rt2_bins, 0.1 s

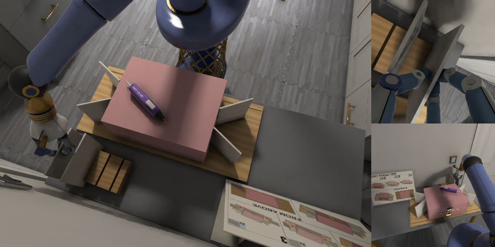R 751 -113 142, 40 2 -92, 7 -100 0, 5, tips 0 -12 146, 8 6 146, -8 6 146. Base. Camera 756 323 807, -32 -18 -93, -40 92 -4

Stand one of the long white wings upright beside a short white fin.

0 128 128 128 128 128 128 231 128 132 125 124 125 123 132 125 123 128 128 128
